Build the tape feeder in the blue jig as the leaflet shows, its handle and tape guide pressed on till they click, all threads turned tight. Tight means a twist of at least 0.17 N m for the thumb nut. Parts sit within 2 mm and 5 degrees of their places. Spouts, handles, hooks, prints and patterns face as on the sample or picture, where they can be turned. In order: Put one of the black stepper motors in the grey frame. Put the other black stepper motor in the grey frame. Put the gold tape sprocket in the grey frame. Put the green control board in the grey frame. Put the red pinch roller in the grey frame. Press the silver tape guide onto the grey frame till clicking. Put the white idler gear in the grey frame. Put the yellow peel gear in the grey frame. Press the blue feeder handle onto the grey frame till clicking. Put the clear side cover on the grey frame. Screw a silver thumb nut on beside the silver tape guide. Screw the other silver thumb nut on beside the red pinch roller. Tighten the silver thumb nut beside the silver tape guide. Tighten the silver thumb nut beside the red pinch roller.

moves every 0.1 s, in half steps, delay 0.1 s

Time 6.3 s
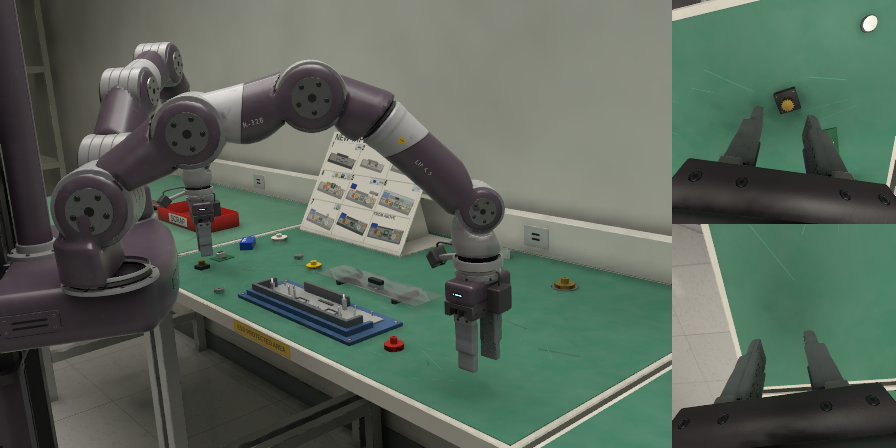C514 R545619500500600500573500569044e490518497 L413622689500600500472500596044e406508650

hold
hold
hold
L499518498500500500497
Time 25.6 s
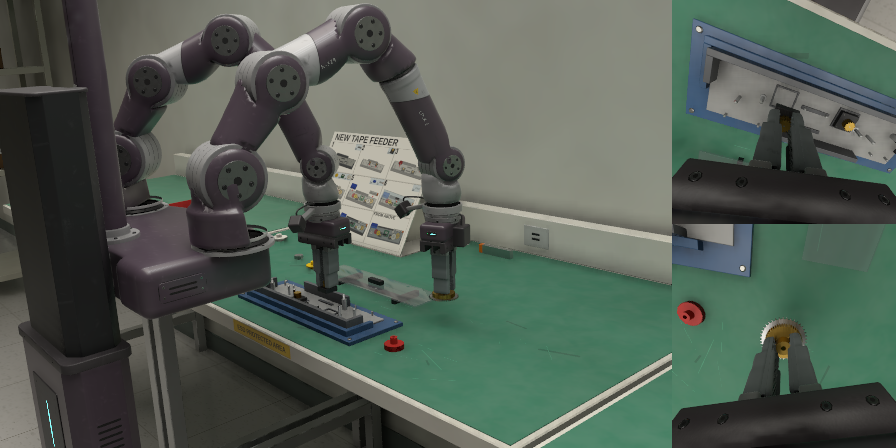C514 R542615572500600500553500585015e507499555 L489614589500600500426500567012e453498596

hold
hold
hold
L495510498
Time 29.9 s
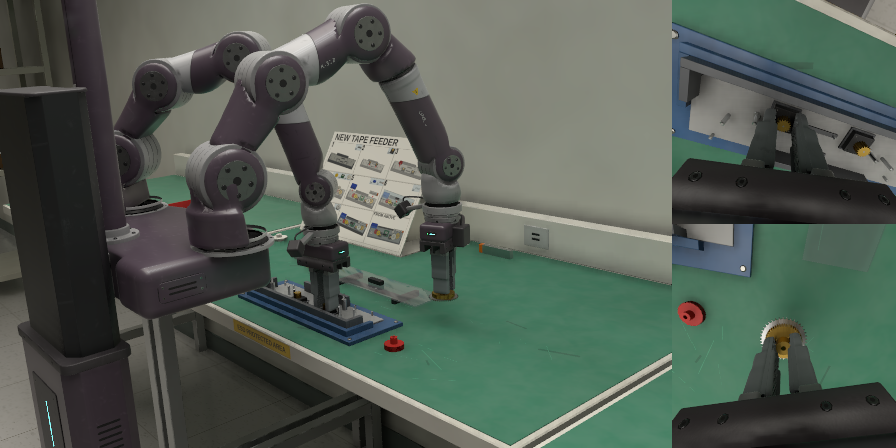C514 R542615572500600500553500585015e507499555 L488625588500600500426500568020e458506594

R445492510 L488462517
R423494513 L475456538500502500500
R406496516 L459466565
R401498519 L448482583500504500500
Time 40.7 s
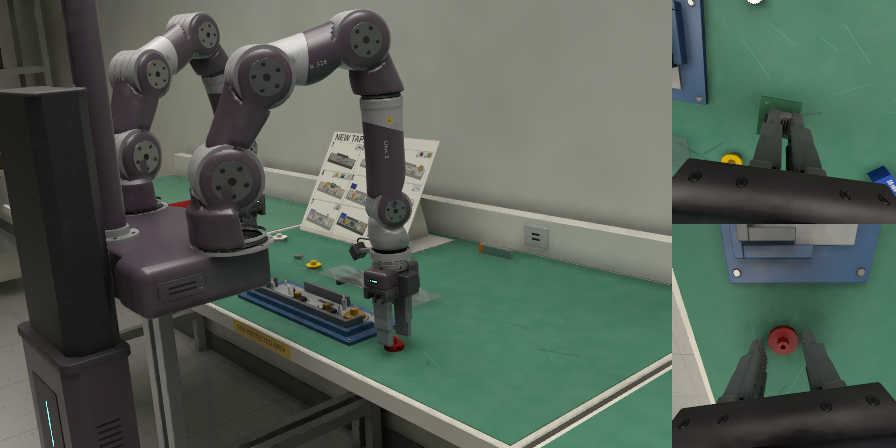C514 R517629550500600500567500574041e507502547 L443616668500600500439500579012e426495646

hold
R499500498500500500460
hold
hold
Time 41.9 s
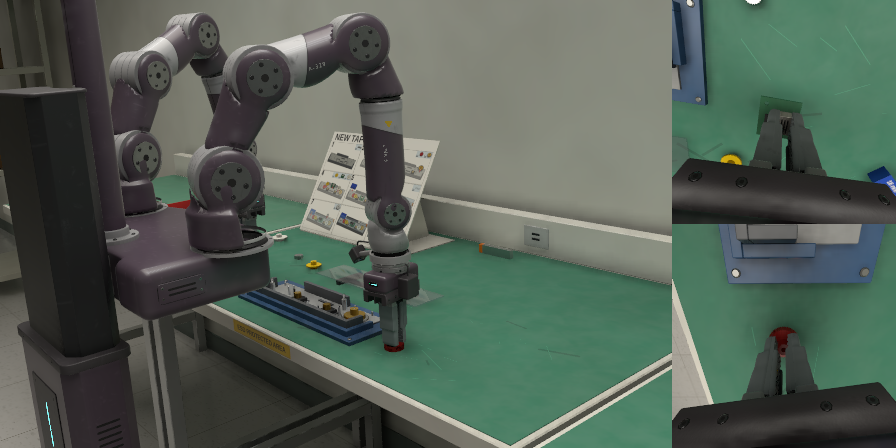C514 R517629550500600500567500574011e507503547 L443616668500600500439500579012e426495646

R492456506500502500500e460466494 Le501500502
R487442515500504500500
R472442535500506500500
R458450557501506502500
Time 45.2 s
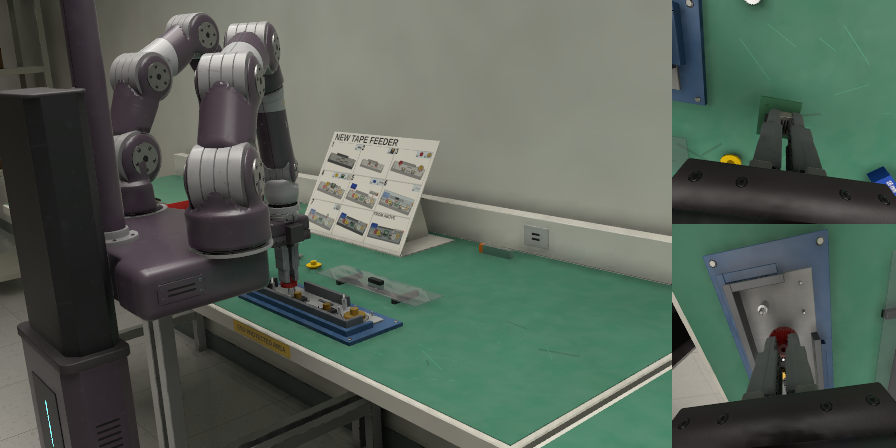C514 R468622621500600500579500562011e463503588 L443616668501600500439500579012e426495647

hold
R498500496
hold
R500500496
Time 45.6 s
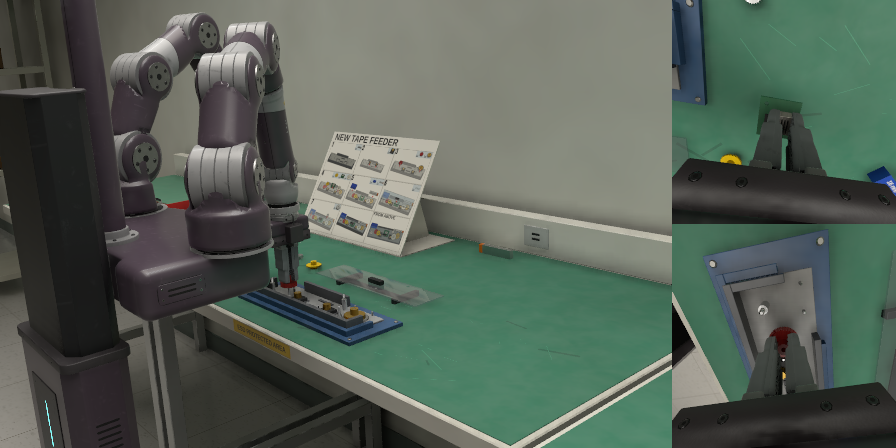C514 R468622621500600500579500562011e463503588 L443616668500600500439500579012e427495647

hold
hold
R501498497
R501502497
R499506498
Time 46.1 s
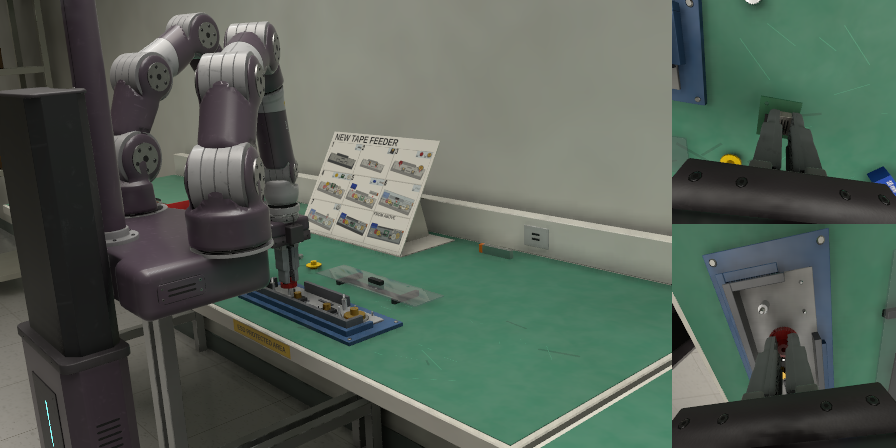C514 R468622620500600500579500562011e463503588 L443616668501600500439500579012e426495647

hold
hold
hold
R499506498
R499514498
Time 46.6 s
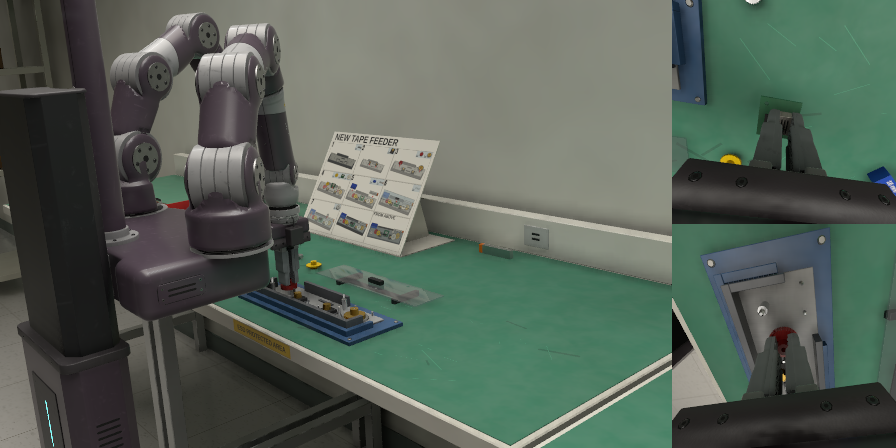C514 R468623620500600500579500562011e463503588 L443616668500600500439500579012e426495647

R499516498
R501512497
R501506497
R499504498500500500510
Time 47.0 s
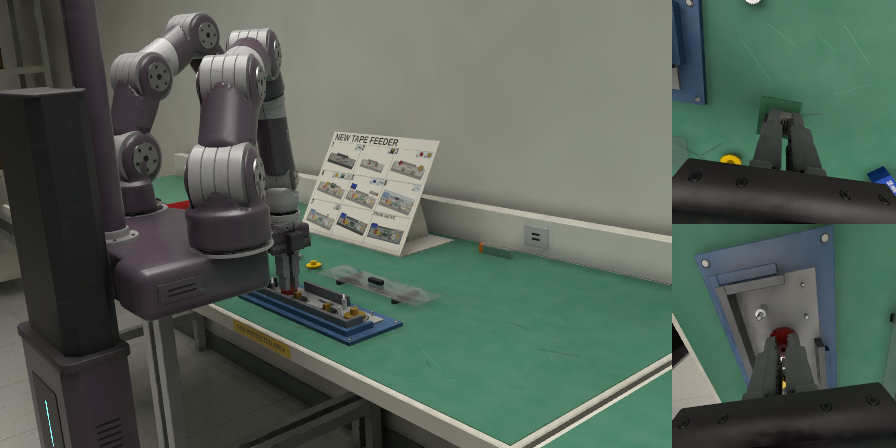C514 R468626620500600500579500562011e463506590 L443616668500600500439500579012e426495647

R499500498500500500508
hold
hold
hold
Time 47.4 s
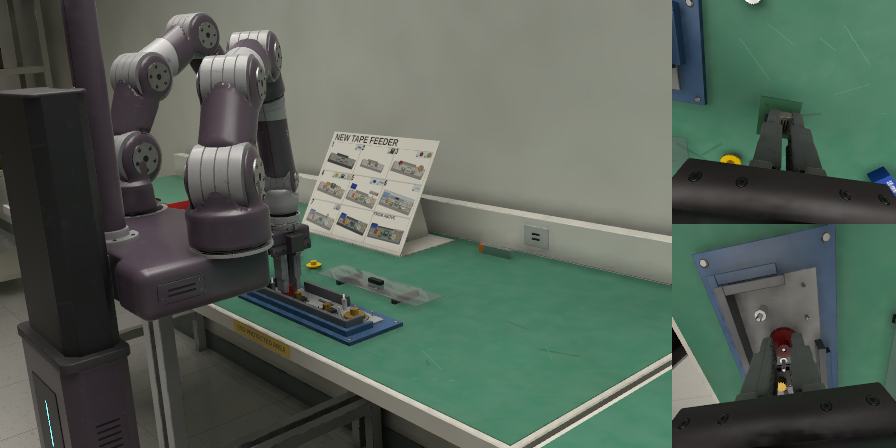C514 R468626620500600500579500562019e463506590 L443616668501600500439500579012e426495647

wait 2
R499488498
R503474497500500500525 L500496496501502502500
R521460488500502500500 L507494486501512502500
R543456478500504500500 L516492473500522500500
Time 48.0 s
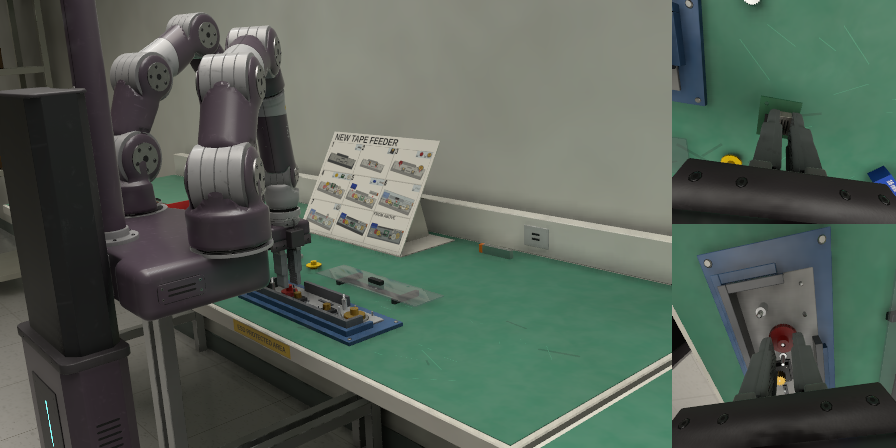C514 R469623620500600500579500562037e463504589 L443616668500600500440500580012e427495646

R570468466500508500500 L531492448500536500500
R592484456500510500500 L546494426500548500500
R603494451500510500500 L555498413499554498500
R605498450500510500500 L559498407497556499500
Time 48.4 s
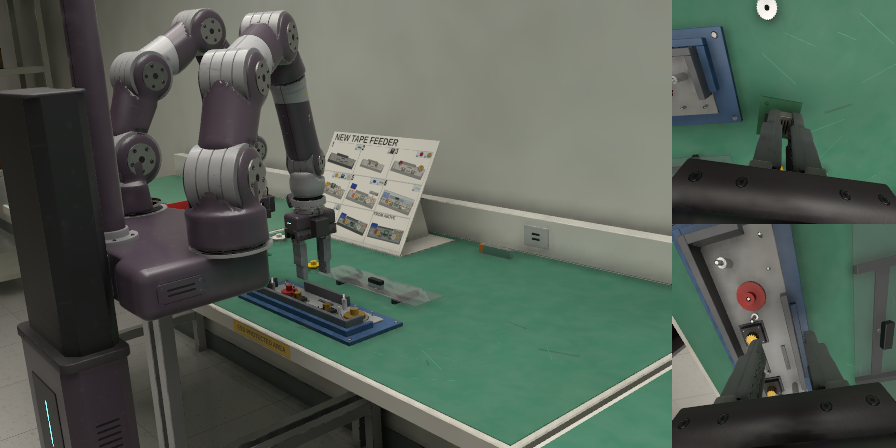C514 R482618615500600501582500558044e471499582 L449615659499600501460499592012e431493640

R605500450499512498500 L561498406497556499500
R603500451499512498500 L560498405497554499500
R604500453499510498500 L560500405499554498500
R606500452499510498500 L560500405499556498500
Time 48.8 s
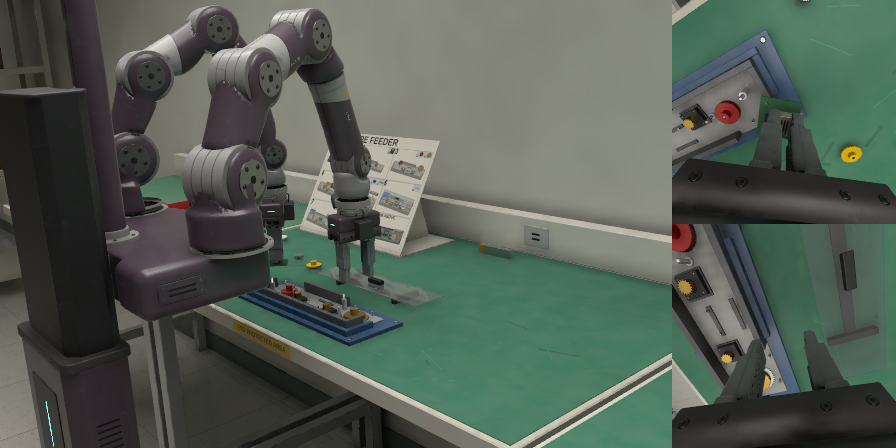C514 R506617603499600501586500550044e485499576 L463615637499600501504499600012e439493628

R606500452499510498500 L561498406497556499500
R606498452499510498500 L561498406497554499500
R604498453499512498500 L561500406497554499500
R604500453498512496500 L557504408497554499500
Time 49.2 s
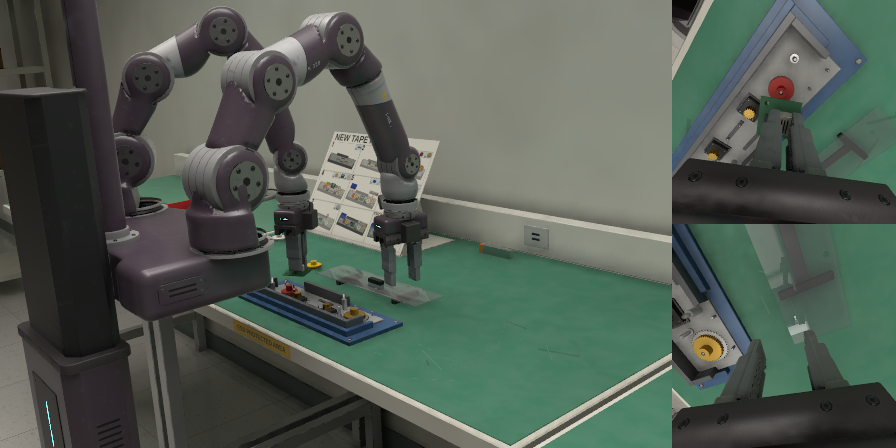C514 R525617594499600501589501545044e497501569 L474615620500600501538499593012e446494615

R606500452498510496500 L549512420497556499500
R604500453499510498500 L539520441497552499500
R605498455499510498500 L522522466497542499500
R605498455499510498500 L508520488499528498500
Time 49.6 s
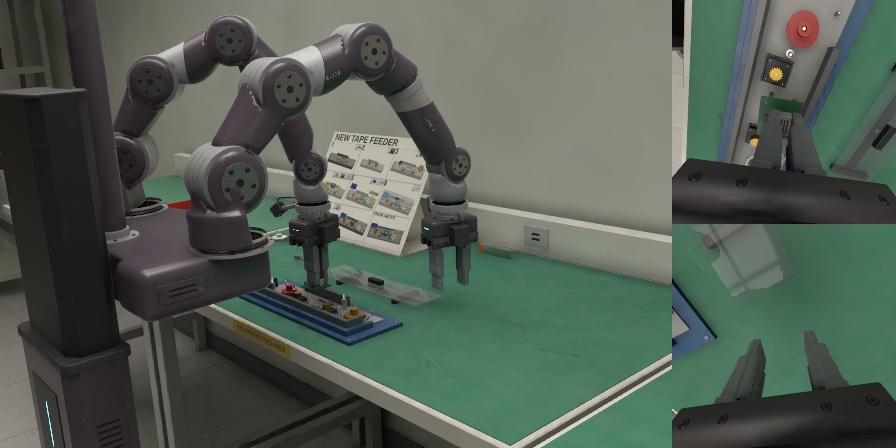C514 R550618583499600501593501537044e509506562 L485618602499600500573500568012e452499604

R602498454499510498500 L499512498499514498500
R600498454499512498500
R591500458499512498500
R578502464499510498500
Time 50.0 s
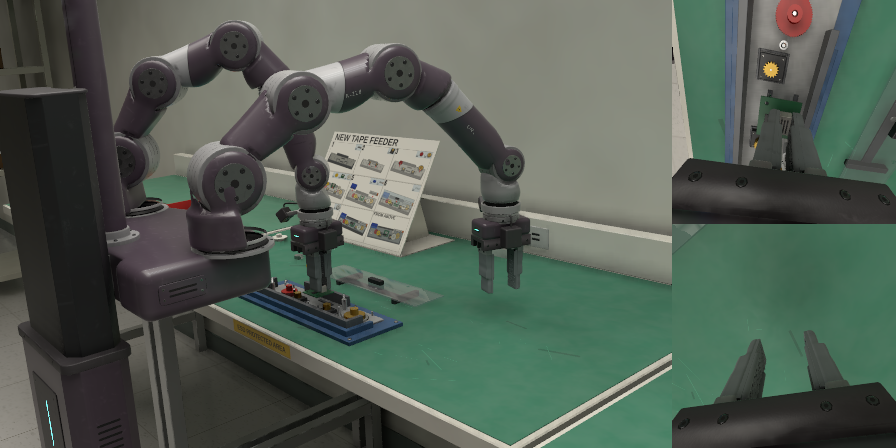C514 R571617573499600501596501529044e519515555 L485620602500600500579500561012e454501603

R555504475498508496500
R533504485
R514502496499502498500
hold
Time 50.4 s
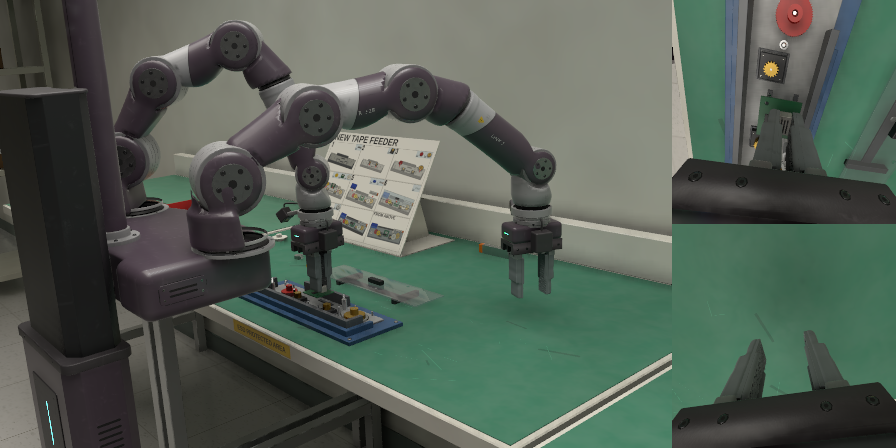C514 R581618568500600500597500524044e525523552 L485620602500600500579500561012e454501603

hold
R497498499
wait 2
R496498502
L496498502
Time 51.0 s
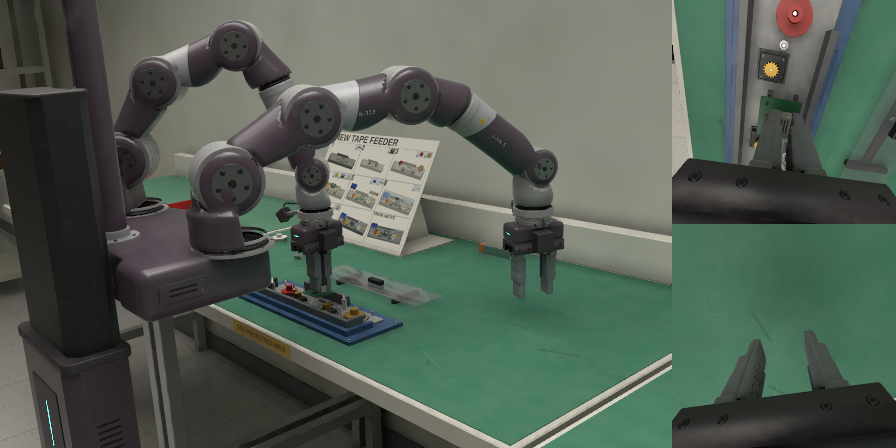C514 R582619568500600500597500524044e525524552 L485620602500600500579500561012e454501603

R496496502
hold
hold
hold
L498514501
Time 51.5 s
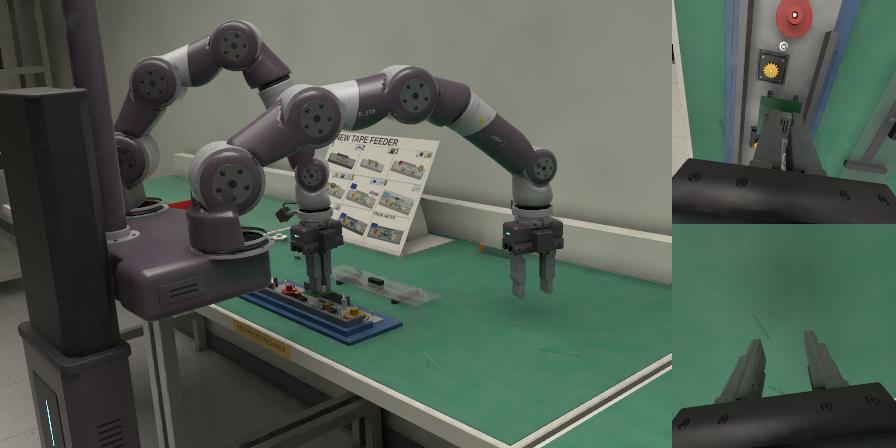C514 R582618569500600500597500524044e525524552 L485620602500600500579500561012e454501603

L498528501
L498524501
L498510501
L498502501
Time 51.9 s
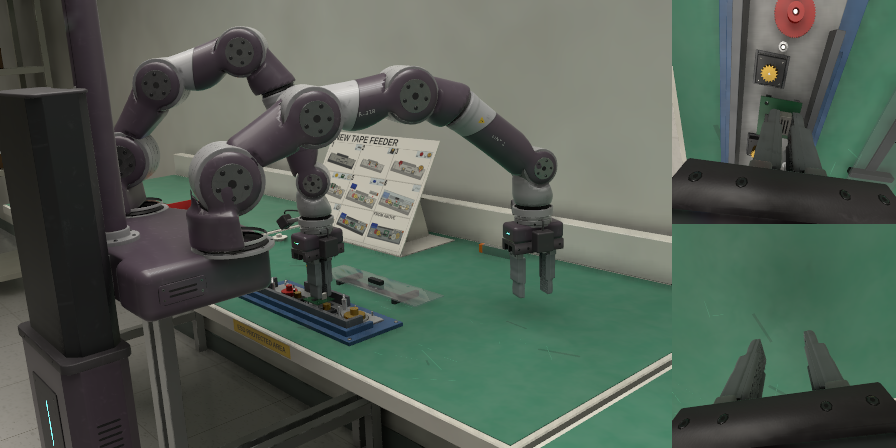C514 R582618569500600500597500524044e525524552 L485625602500600500579500561012e456504603

L498500501
hold
L496498502
hold
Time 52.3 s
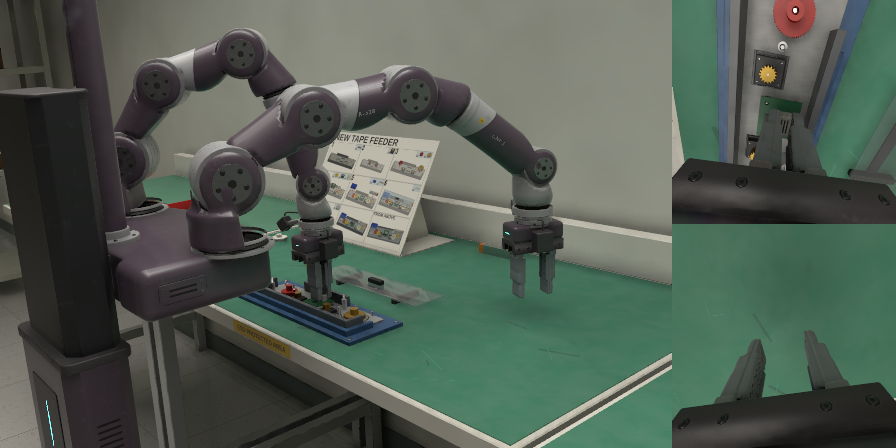C514 R582618569500600500597500524044e525524552 L485625602500600500579500561012e457505603

L496498500
hold
L497500497
hold
L499500498
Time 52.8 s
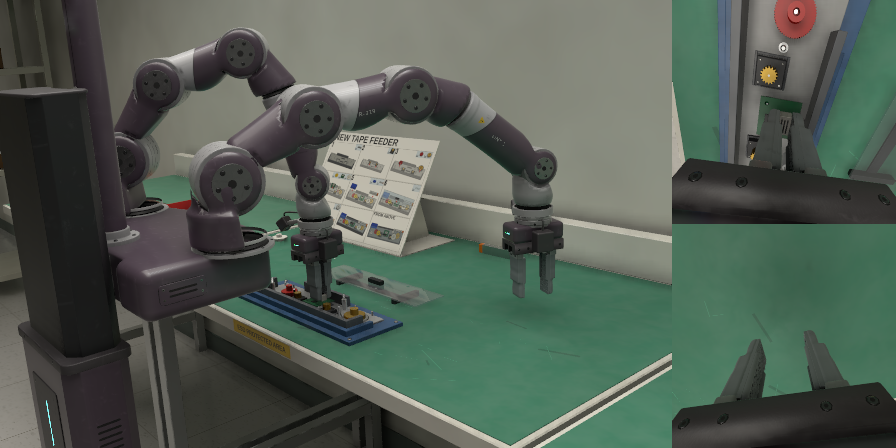C514 R582618569500600500597500524044e525524552 L485625602500600500579500561012e457504603

hold
L500500500
L498500501
L498502501
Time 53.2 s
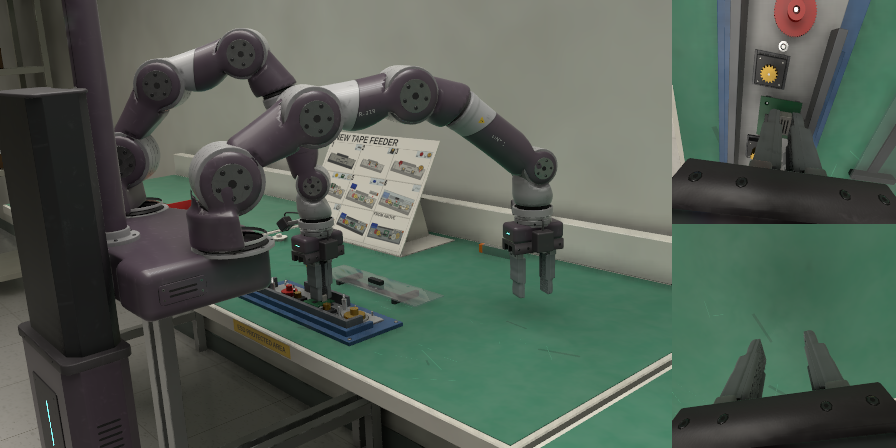C514 R582618569500600500597500524044e525524552 L485625602500600500579500561012e457505603

hold
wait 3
L496500500
hold
L498502501500500500510
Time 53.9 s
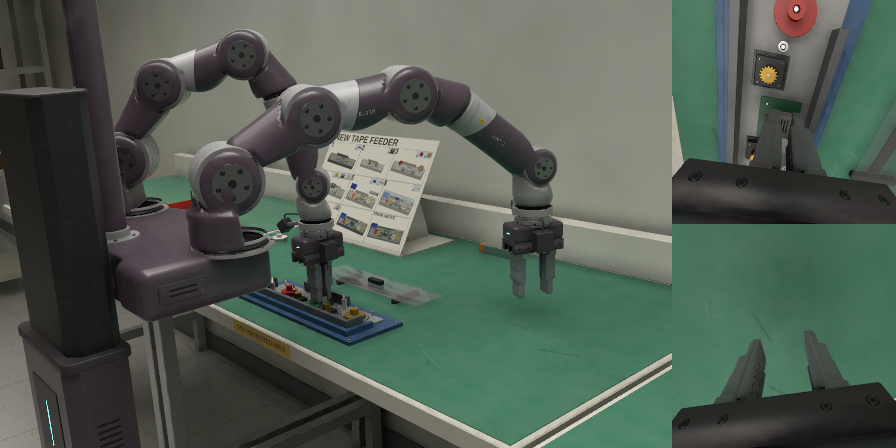C514 R582618569500600500597500524044e525524552 L485626602500600500579500561012e457505603

L498500501500500500507
hold
hold
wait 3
L497488499
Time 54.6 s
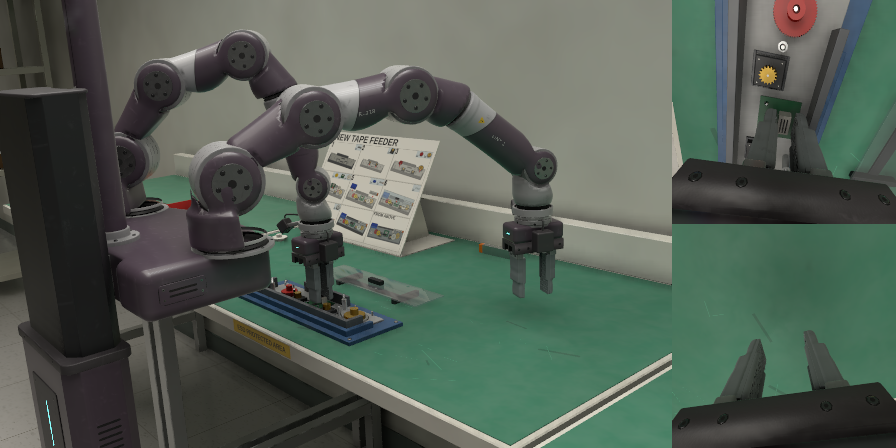C514 R582618569500600500597500524044e525524552 L485626602500600500579500561019e457505603

L497476503500500500525
L499460516
L501450537
L511452576
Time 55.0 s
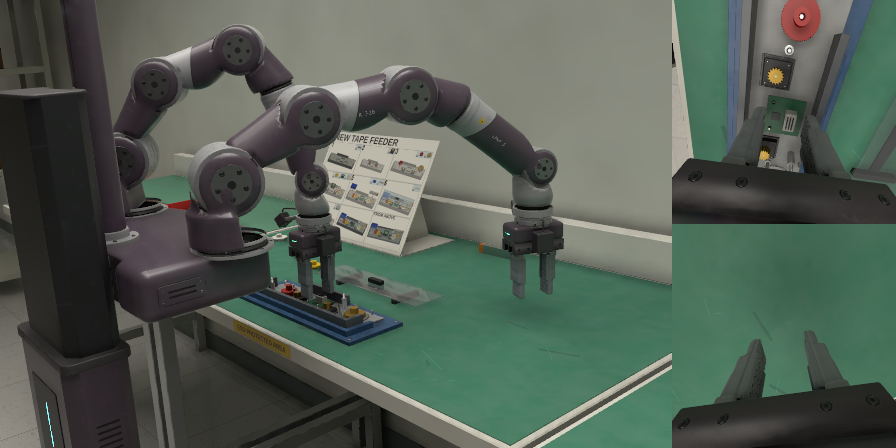C514 R582618568500600500597500524044e525524552 L484622602498600499579503561041e455503604

L502472605504502498500
L500492610
L498496606
L495498605502502499500
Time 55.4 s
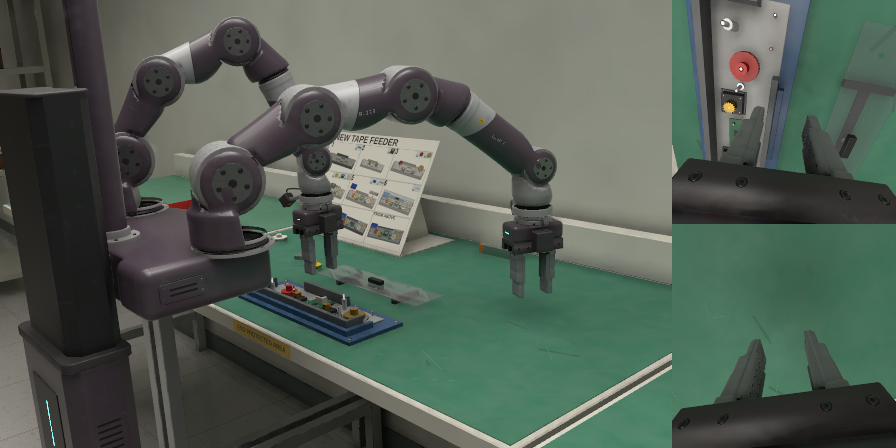C514 R582619569500600500597500524044e525524552 L486617620500600499580501560044e452499615

L497498609502504499500
L496500612
L496500612
L495500610502502499500
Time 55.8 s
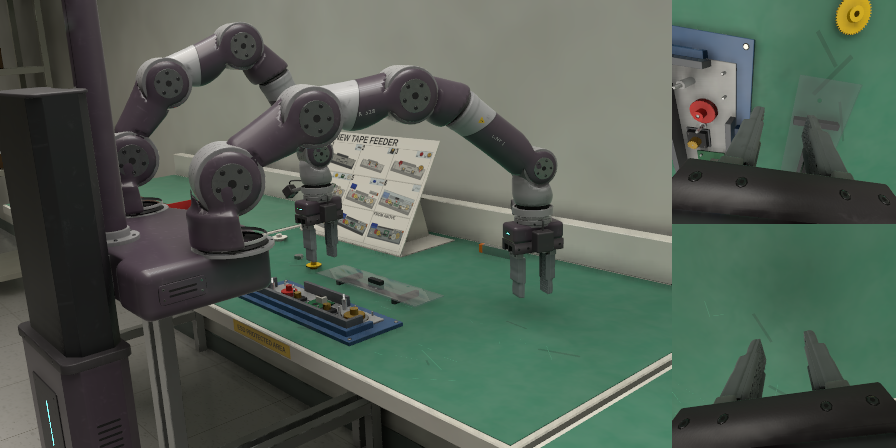C514 R582618569500600500597500524044e525524552 L486616642500600499581501559044e451501628

L497500609502504499500
L497500609
L497500609503502501500
L496500598503504501500
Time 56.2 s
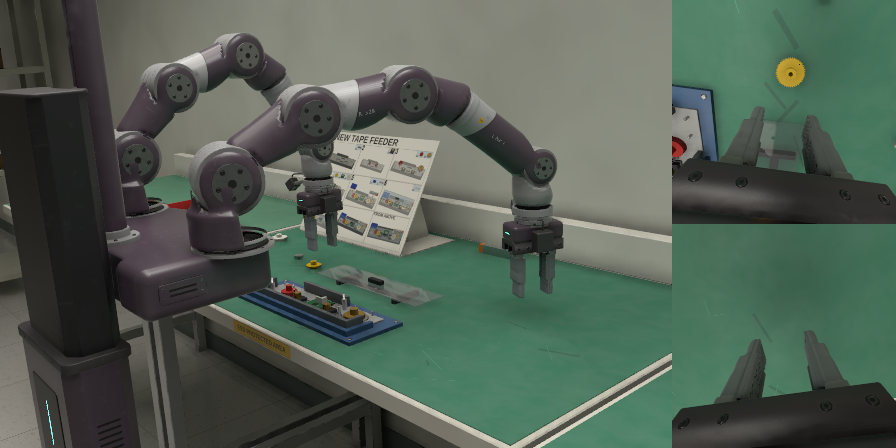C514 R582618569500600500597500524044e525524552 L486617667500600499582501557044e449506641

L497500585
L498504558
L496506535
L497504517
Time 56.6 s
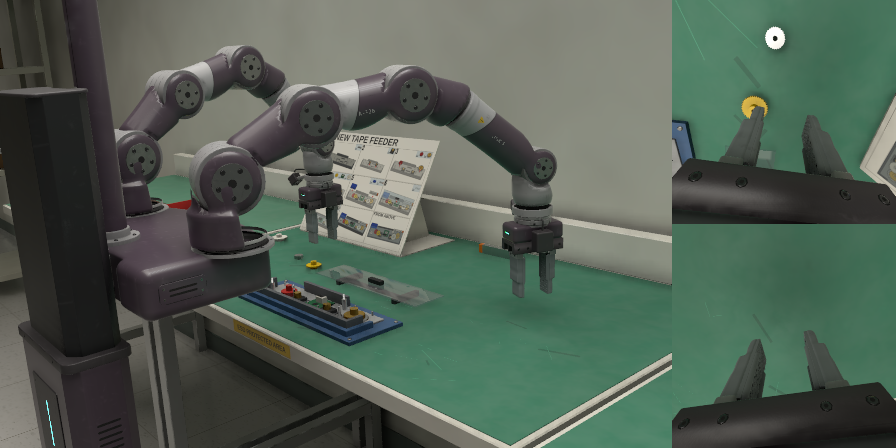C514 R582618569500600500597500524044e525524552 L486617682499600499583501556044e448512650

hold
hold
hold
B503500504
B512502514
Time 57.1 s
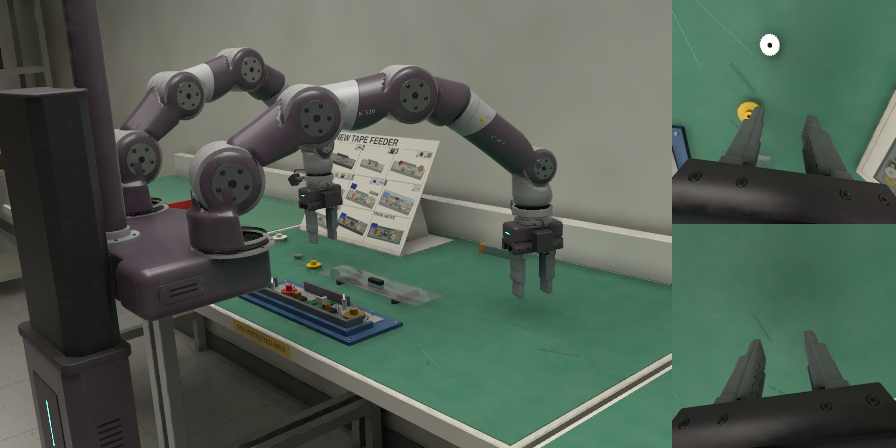C514 R582618569500600500597500524044e525524552 L486618684500600500583500556044e448513651

B524504529
B536506545
B545507557
B552509565
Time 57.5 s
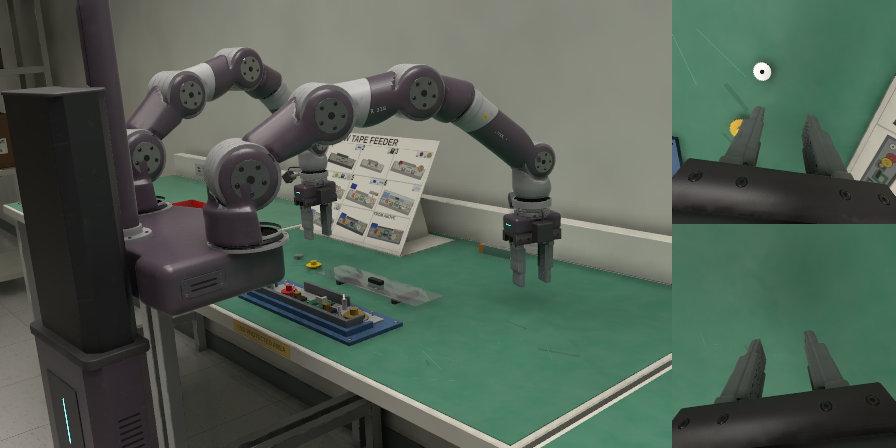C514 R586618588500600500595500531044e532524567 L482617695500600500578500562044e447514660

B555510569
B555510569
B552510565
B545508557
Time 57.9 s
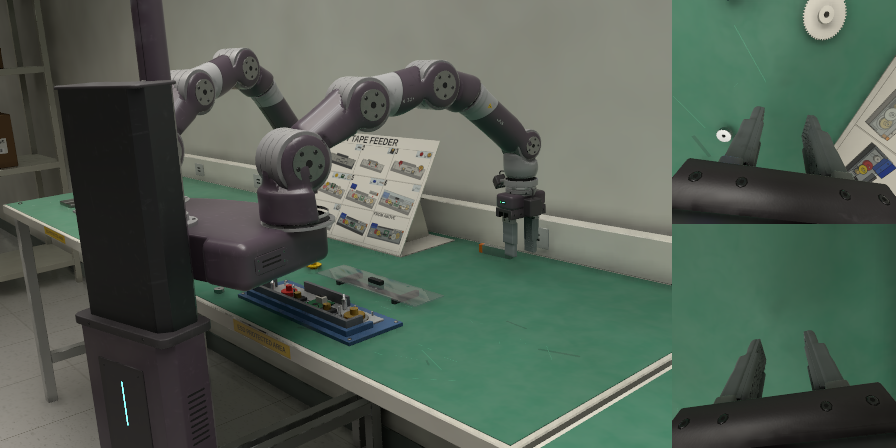C514 R592619633500600500588500547044e542524607 L471618721499600500566501575044e441513682

B536506546
B525504531
B512502515
hold
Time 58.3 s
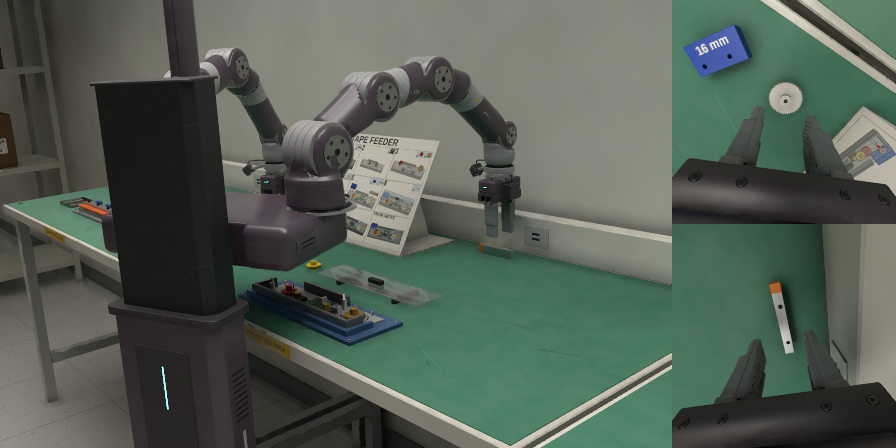C514 R590619675500600499579501561044e544523637 L456618743500600499554501584044e434513696

hold
hold
hold
hold
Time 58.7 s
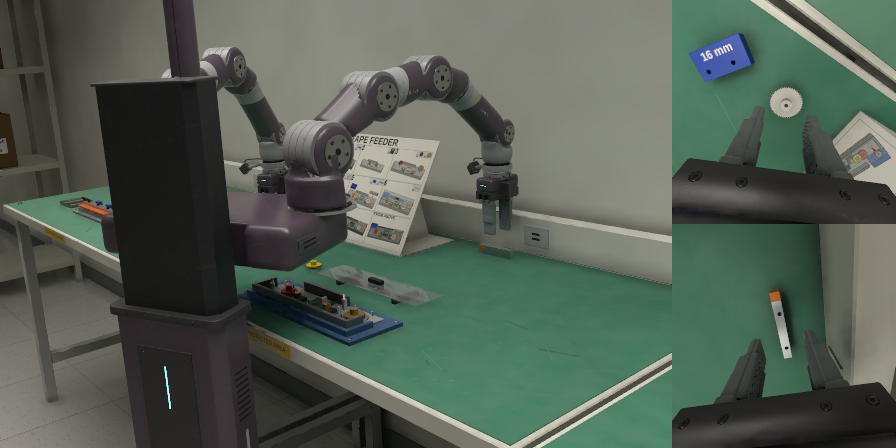C514 R589618676500600500579500561044e545523638 L455617742500600500553500585044e433513697

hold
hold
hold
hold
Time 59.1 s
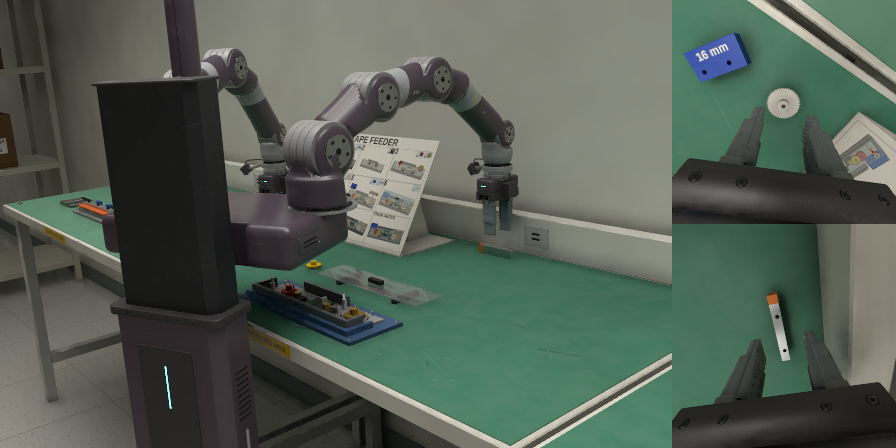C514 R589618677500600500579500561044e545524638 L455618743500600500553500585044e434513697

hold
R497526497500500500496 L497530499
R496552495 L496556500
R495552494 L495554498
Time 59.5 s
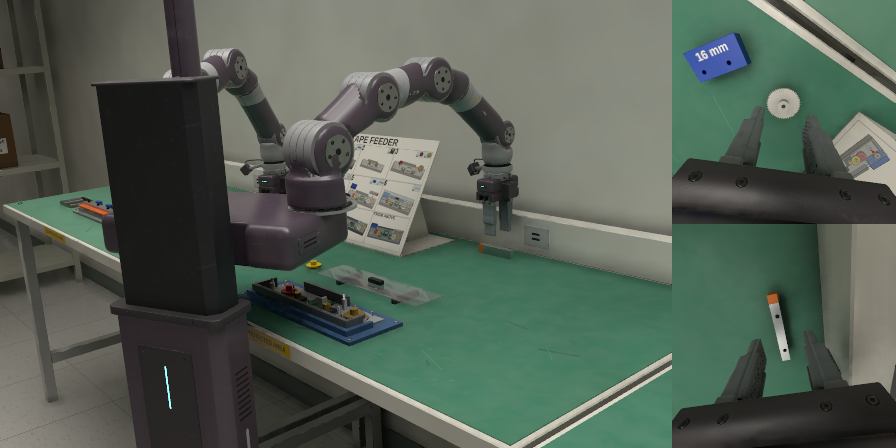C514 R589620676500600500579500561040e545525638 L455620743500600500553500585044e434515698

R496532495 L496534500
R496514495 L495516498
R497506497500498500460 L497506499502500499460
L499500498500500500460
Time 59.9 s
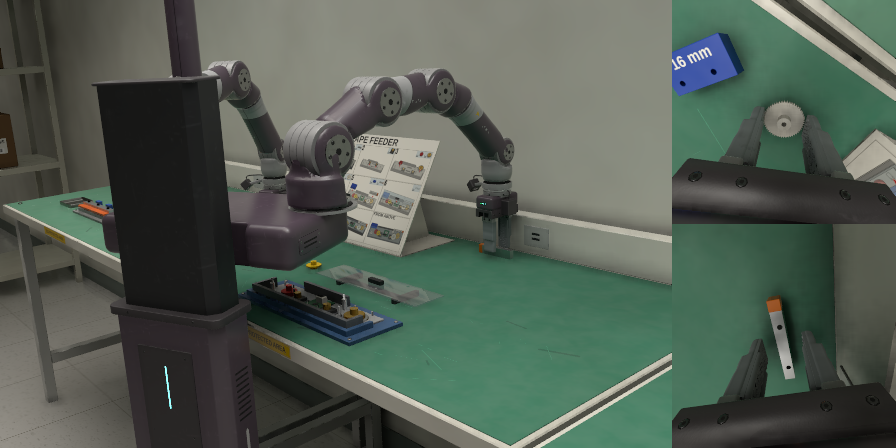C514 R589629676500600500579500561040e546530639 L455628743499600500553501585044e434521700

L499500498500500500471
hold
hold
hold
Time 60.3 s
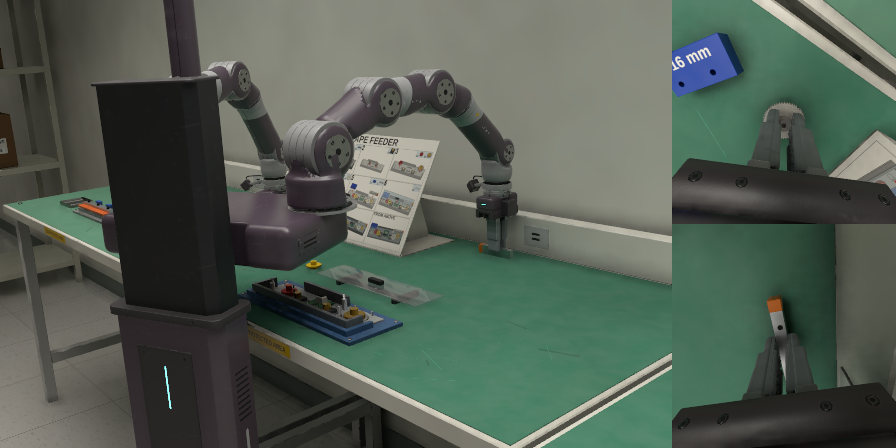C514 R589629676499600500578501562011e546530639 L455629743500600500553500585014e435521700

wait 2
R499496498 L497496499
R498486496502488499500 L499486498
R495474494502470499500 L502474495
R486456478500452500500 L511458482500498500500
R473446460500438500500 L525450462
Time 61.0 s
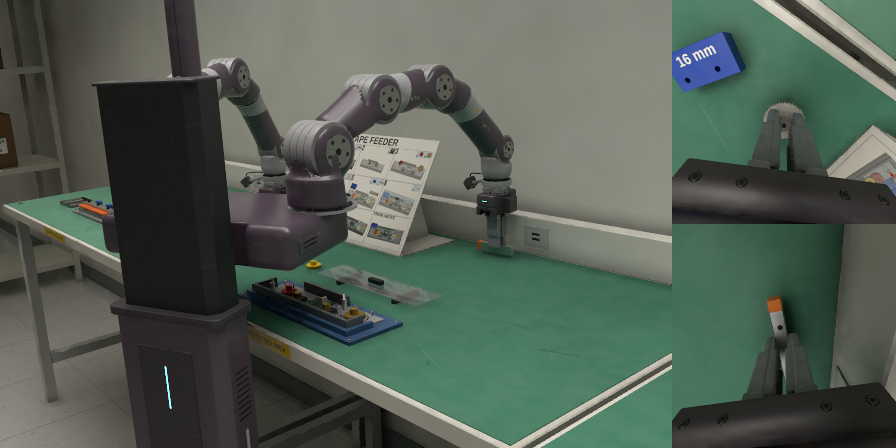C514 R588627675500600500572500569011e546528638 L455626743500600500553500585014e434519699

R457456434500434500500 L545456440500498500500
R443472414500432500500 L558472421
R436484404498430501500 L565486411498498501500
R434490403498430501500 L567492410
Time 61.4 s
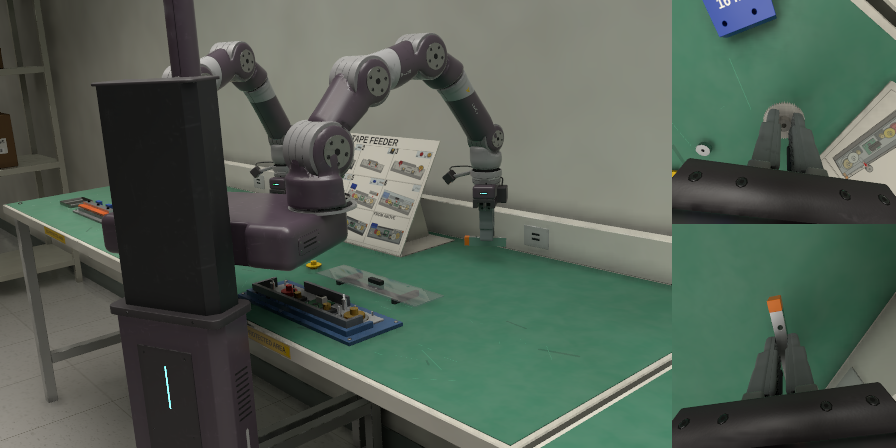C514 R579618661501600501527499596011e541512631 L465618729499600501551500586014e439510691

R434492403498430501500 L569494409499498498500
R433492401498432501500 L569494409499498498500
R433492401498432501500 L569494409499498498500
R433492401498430501500 L567494410
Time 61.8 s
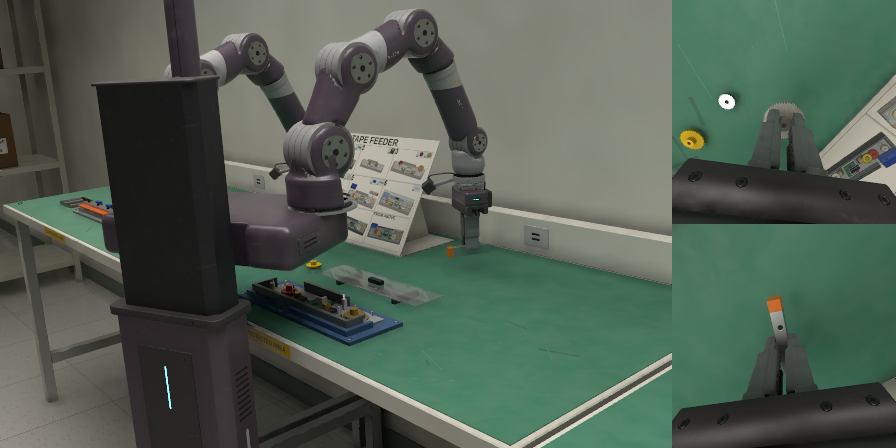C514 R567617643500600501483499599011e535501621 L478617713499600501550500586014e448506681

R434492403498430501500 L567496410497498499500
R434492405497432499500 L569494409497496499500
R440492413497432499500 L569494409
R448494425498434501500 L566494413499498498500
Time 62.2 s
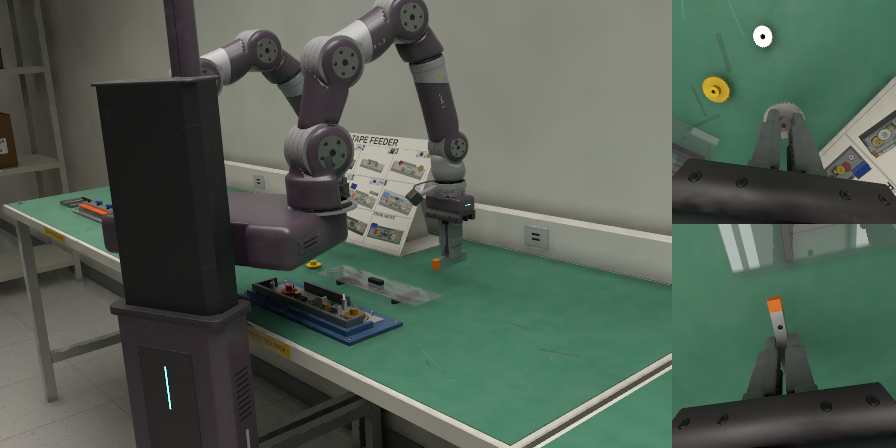C514 R552615621501600501434500575011e530493611 L494616691499600500548500588014e456505670

R462496445498446501500 L560496420
R475496465498464501500 L552496430500498500500
R485496482498482501500 L537496450
R493498494 L523498468
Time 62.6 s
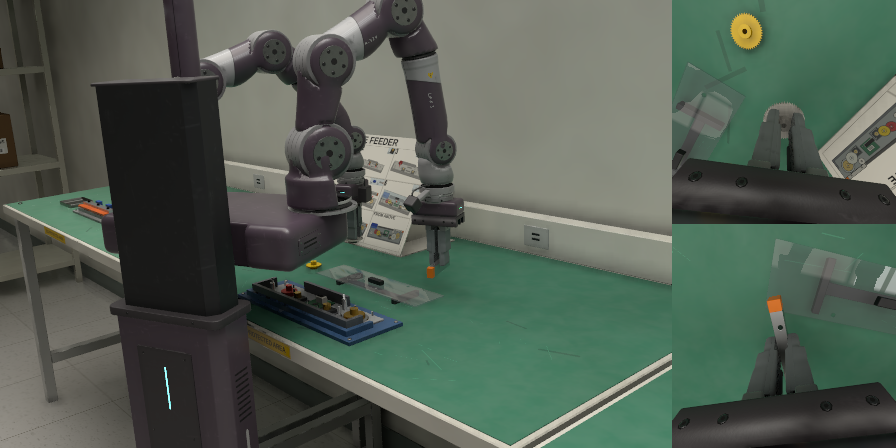C514 R545615611500600500412500548011e527490604 L505615675499600501547500588014e463505659

L510498484
hold
hold
hold
L513500485
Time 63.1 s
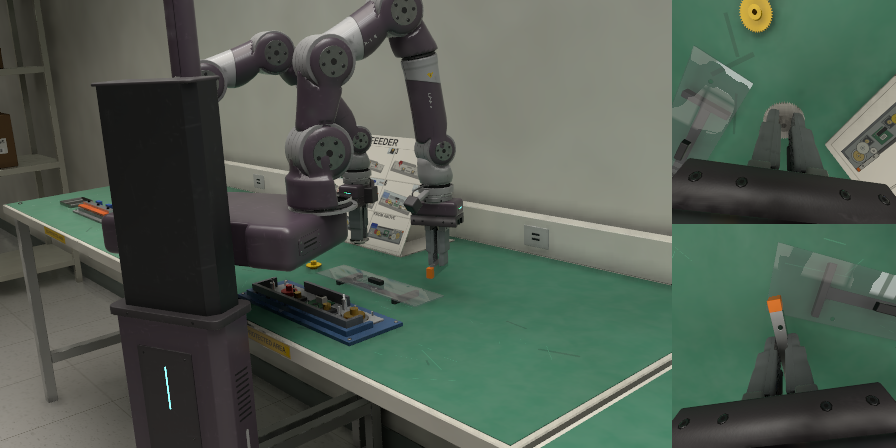C514 R545615611500600500412500547011e527490604 L508615673499600500547500588014e465506657

L530500469
L549498449
L560498440499500498500
L552498445
